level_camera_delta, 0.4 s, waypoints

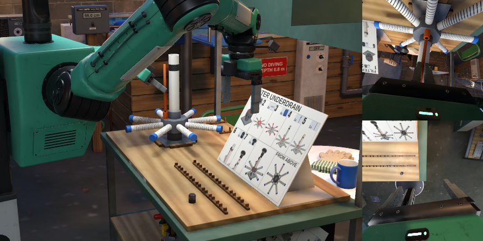R 149 343 1328, 0 100 0, 52 0 -85, 110. L -75 458 2011, 73 64 25, -32 -1 95, 9. Base. Camera 698, 0 28 96, 100 1 0

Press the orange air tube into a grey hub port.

R500500500 L500503500500500500491 B500500500
